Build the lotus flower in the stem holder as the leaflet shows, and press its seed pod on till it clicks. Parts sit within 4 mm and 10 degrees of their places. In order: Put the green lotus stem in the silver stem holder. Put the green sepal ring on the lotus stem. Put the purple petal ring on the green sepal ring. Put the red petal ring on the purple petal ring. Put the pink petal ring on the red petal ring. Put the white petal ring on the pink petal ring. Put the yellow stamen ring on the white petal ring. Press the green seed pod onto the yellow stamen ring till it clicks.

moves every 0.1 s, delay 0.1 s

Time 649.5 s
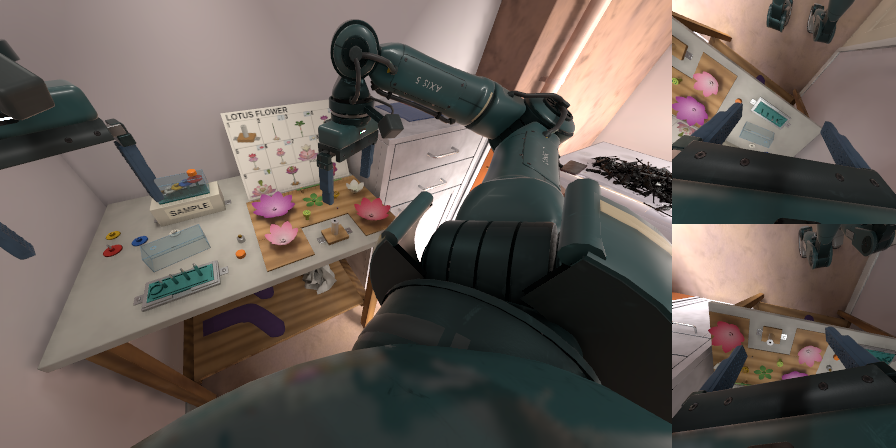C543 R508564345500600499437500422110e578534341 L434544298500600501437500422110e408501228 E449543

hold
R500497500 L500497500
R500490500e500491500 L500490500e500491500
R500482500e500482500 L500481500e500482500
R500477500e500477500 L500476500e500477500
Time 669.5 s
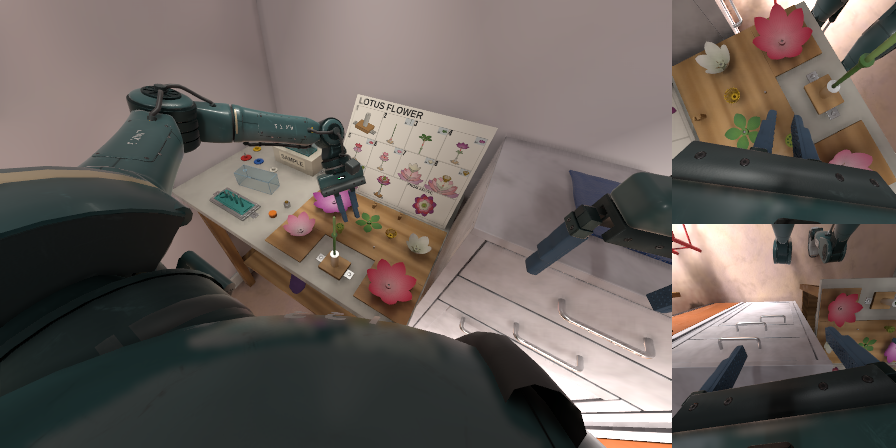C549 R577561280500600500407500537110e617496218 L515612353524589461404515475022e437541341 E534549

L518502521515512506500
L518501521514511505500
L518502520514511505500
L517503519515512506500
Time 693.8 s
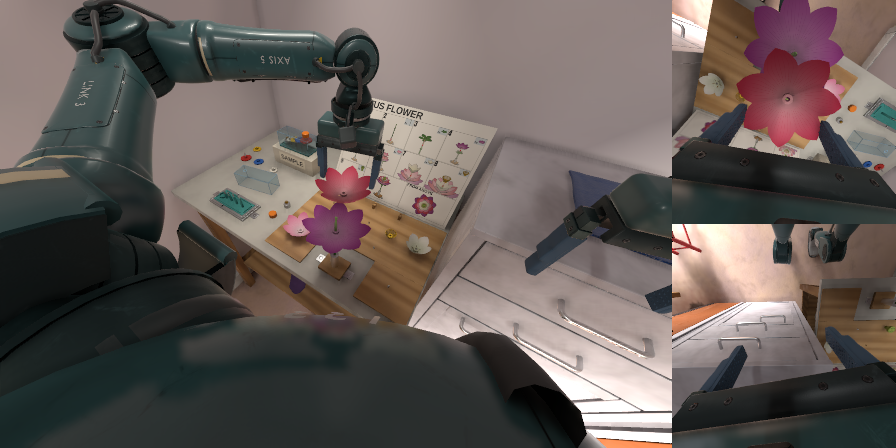C549 R577561280500600500407500537110e617497218 L508577345499600501406499534099e433520338 E534549

L490502467e487497495
L492503474
L495504485
L498505494
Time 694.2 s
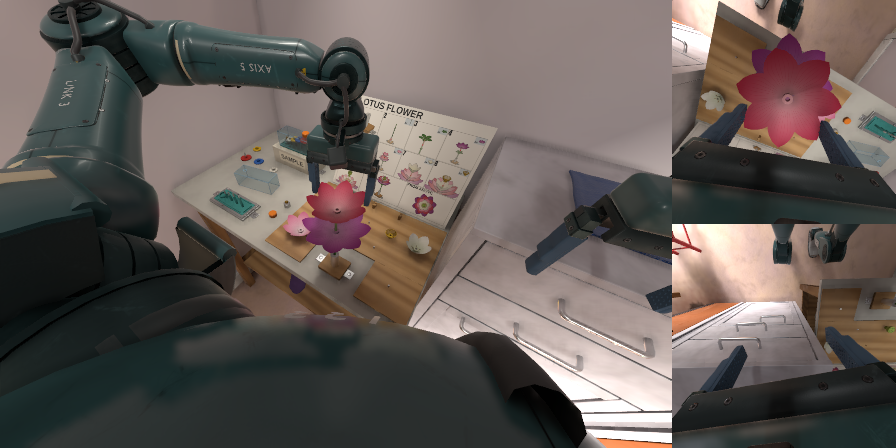C549 R577561280500600500407500537110e617497218 L504578335500600501406499534099e429519337 E534549

L499506498
L500506500
L500506500
hold
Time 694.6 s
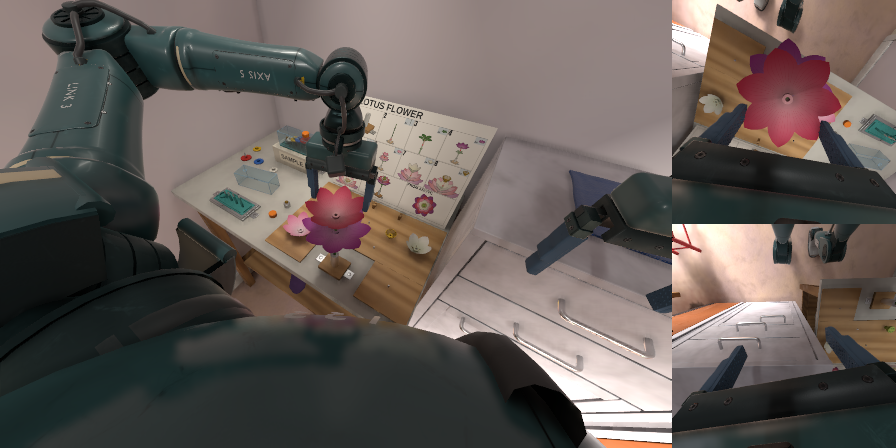C549 R577561280500600500407500537110e617496218 L504581334499600501406499534099e429520337 E534549

hold
hold
L499508500
L498515500
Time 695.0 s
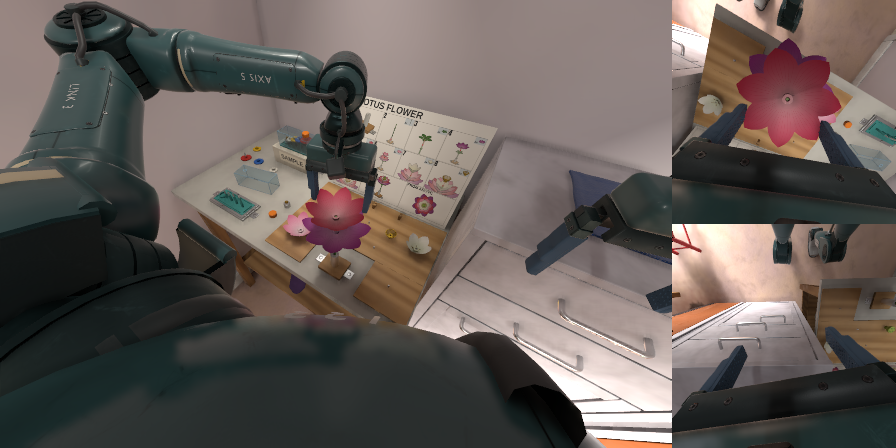C549 R577561280500600500407500537110e617497218 L504582334499600501406499534099e429521337 E534549

L498519499
L498517500
L499513500
L499509500
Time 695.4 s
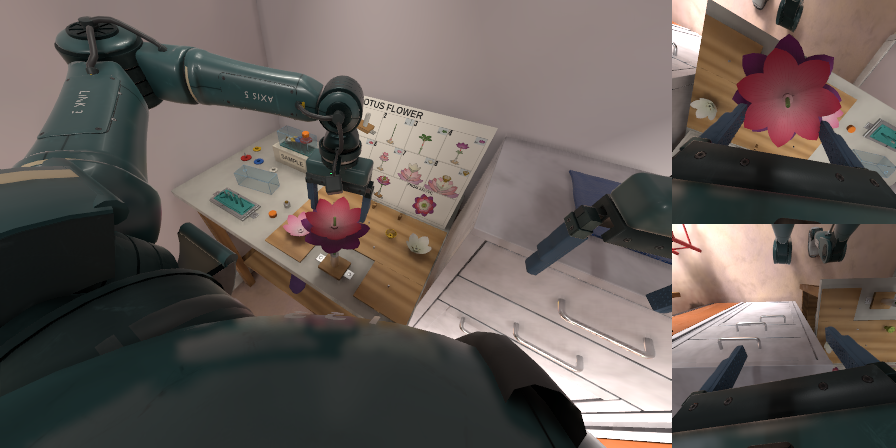C549 R577561280500600500407500537110e617496218 L503589334499600501406499534099e429524338 E534549

hold
L500501500
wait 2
L500501500500500500511
hold
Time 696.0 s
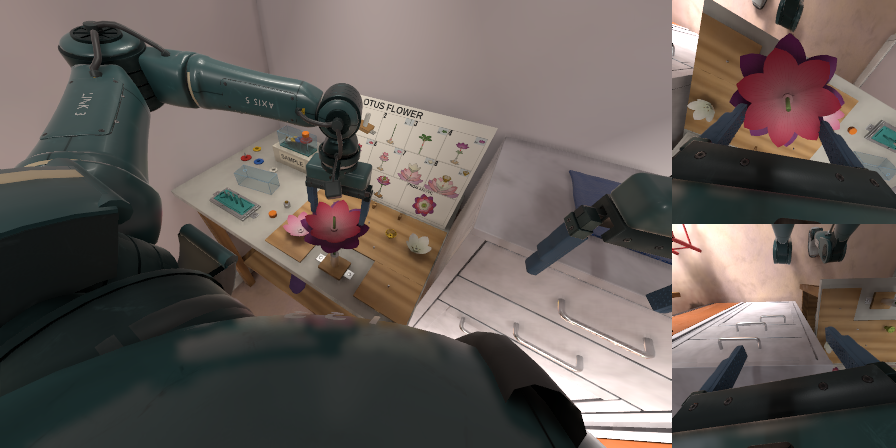C549 R577561280500600500407500537110e617496218 L503590334499600501406499534099e429524338 E534549

hold
hold
L500493500
L500482500
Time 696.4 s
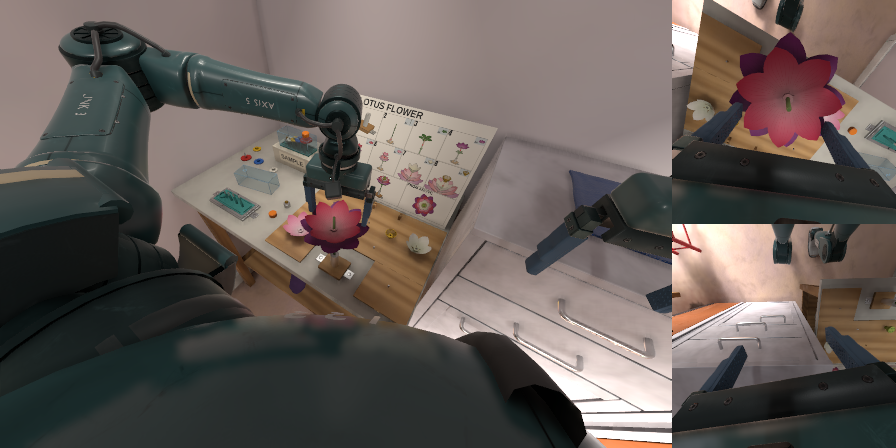C549 R577561280500600500407500537110e617497218 L503590334499600501406499534110e429524337 E534549

L493476506500499500489
L480479517
L468485528500498500500e467502485
L460494534500497500500
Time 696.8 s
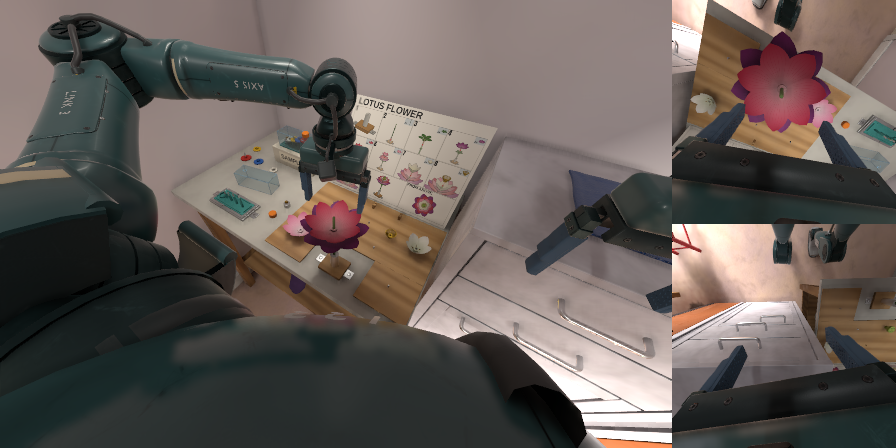C549 R577561280500600500407500537110e617497218 L498581339499600501406499533099e421523334 E534549

L458501535500497500500
L459507535500497500500
L465518531500496500500
L474534522500496501500
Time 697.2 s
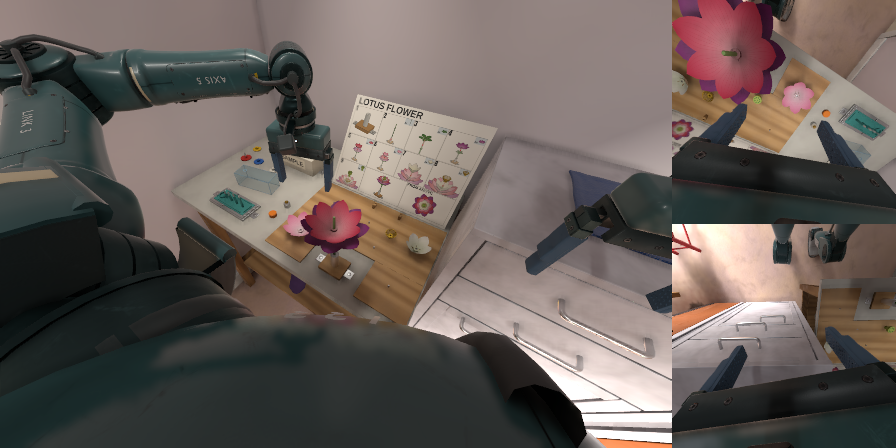C549 R577561280500600500407500537110e617497218 L479584355500600500404500527099e409530327 E534549

L485547512500497501500
L494554505500497500500e502508502
L499555501500497500500
L501551500501497500500
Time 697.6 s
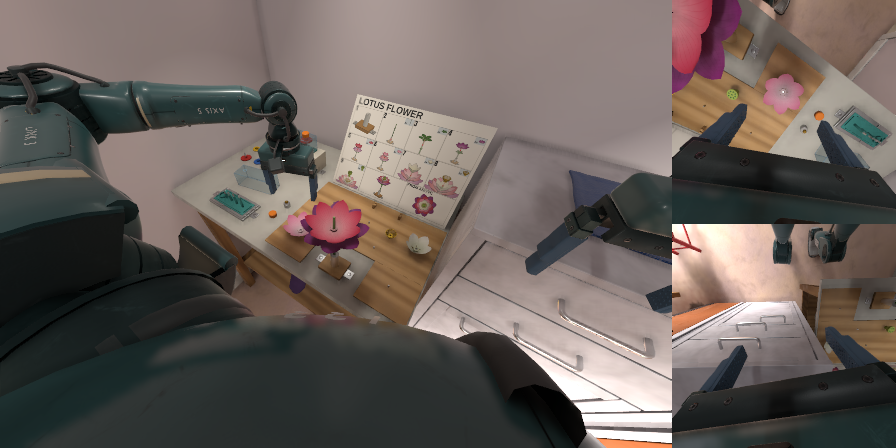C549 R577561280500600500407500537110e617497218 L475603358500600499403500524099e409534327 E534549

L500543499
L500531499500498499500
L500518500
L500508500
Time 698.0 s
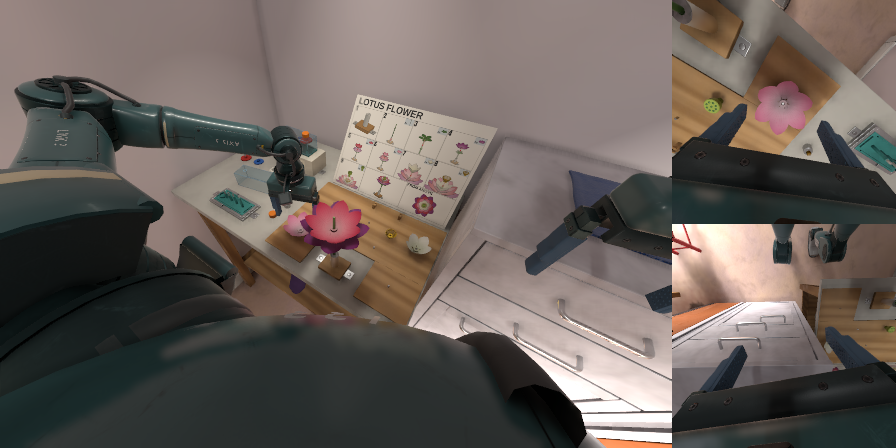C549 R577561280500600500407500537110e617497218 L475620358500600500402500520099e411537329 E534549

L500503500
hold
hold
hold
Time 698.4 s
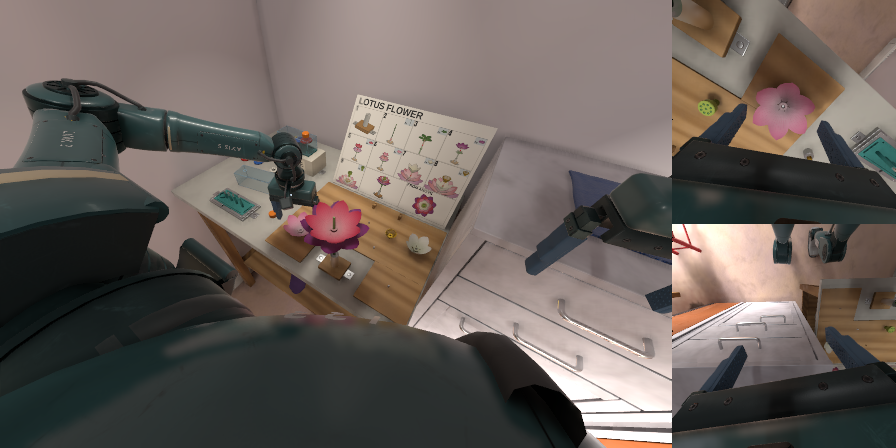C549 R577561280500600500407500537110e617497218 L475621358500600500402500520099e411537329 E534549

L501508500500501500500
L501516501500502501500
L500517501
L500513500
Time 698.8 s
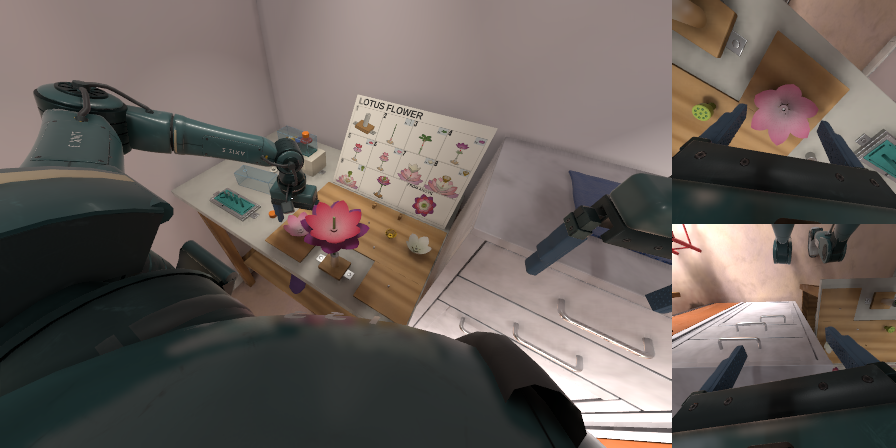C549 R577561280500600500407500537110e617497218 L475626358499600500402500522099e413538331 E534549

L500507500
hold
hold
L500499500501500499460
L500499500501500499460
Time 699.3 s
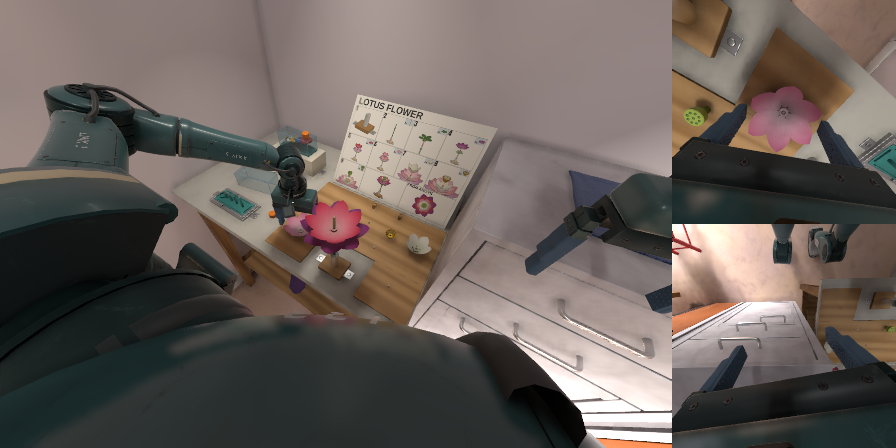C549 R577561280500600500407500537110e617497218 L475627358500600500402500522099e414539331 E534549

L500500500500500500460
L500500500500500500460
L500500500500500500490
L500500500500500500490
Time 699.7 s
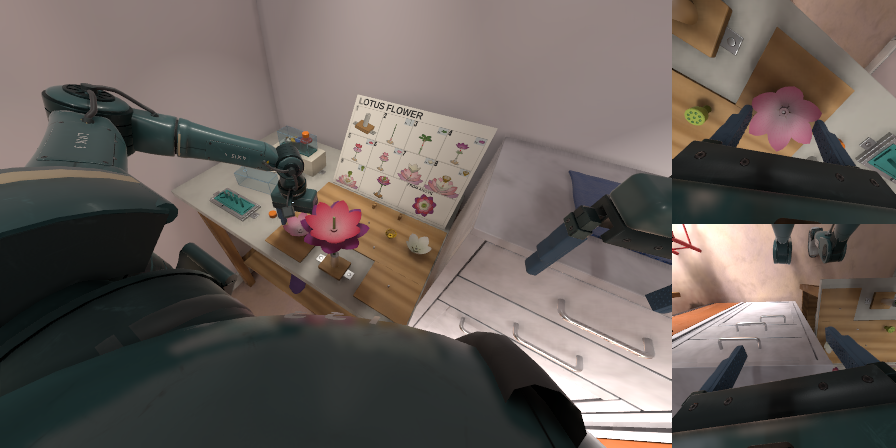C549 R577561280500600500407500537110e617497218 L475627358500600500402500522084e413539331 E534549

L500500500500500500490
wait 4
L501491499500499500500
L501480499500498500500
Re500500500 L502467498500495500500e493490495
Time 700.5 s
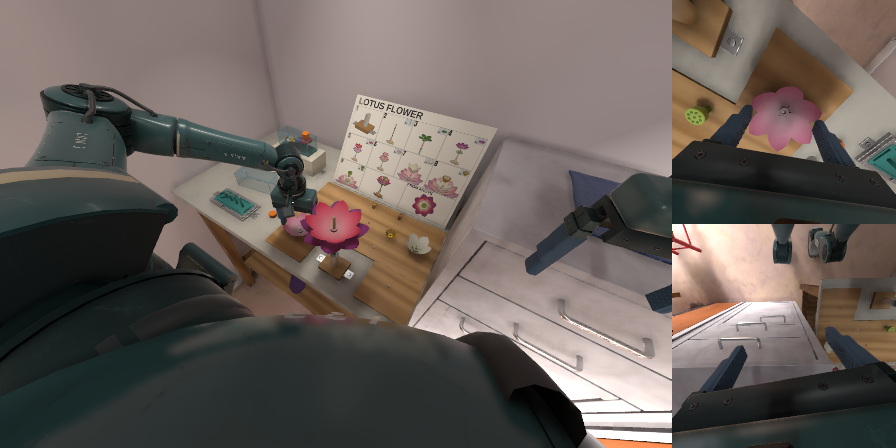C549 R577561280500600500407500537110e617497218 L475625358500600501402500521084e412538330 E534549

L503459498500493500500
L504453496499491500500
L503450496499491501500
L503450496500491501500
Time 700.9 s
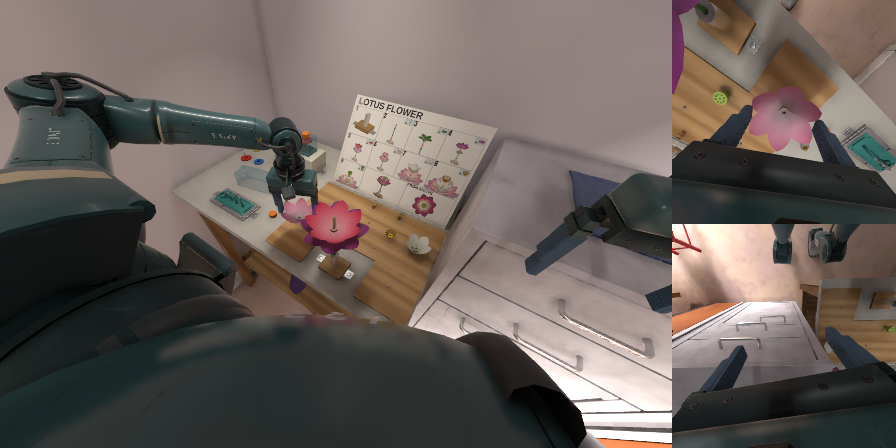C549 R577561280500600500407500537110e617497218 L477604357500600500400500509084e409534327 E534549

L504450496500490500500
L507451494500489500500
L511452492500489500500e507484503
L521462485500489501500
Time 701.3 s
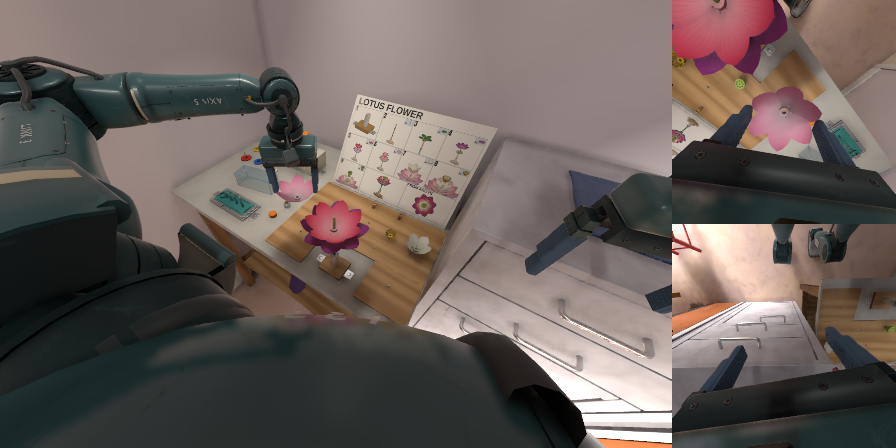C549 R577561280500600500407500537110e617497218 L480583354500600501400500493084e409529327 E534549

L530473478500489501500
L535486475500490500500
L534495476500491499500
L526500481499493499500
